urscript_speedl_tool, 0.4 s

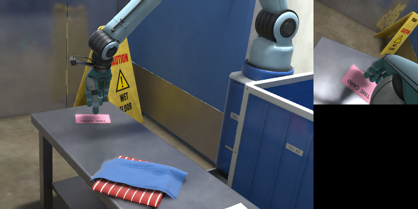R -175 578 1365, 6 99 -16, -26 17 95, 88, tips 18 3 148, 25 109 149, 5 109 149, -15 110 145, -33 108 129. Camera 652, 3 37 93, 100 -9 0

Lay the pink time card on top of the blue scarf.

speedl(in_tool([-0.009, 0.065, 0.032, -0.21, 0.04, 0.07]), a=5)
rq_move(58)
set_thumb([0.000, 0.000, 0.000])
set_index([0.000, 0.000, 0.000])
set_middle([0.000, 0.000, 0.000])
set_ring([0.000, 0.000, 0.000])
set_little([0.000, 0.000, 0.000])
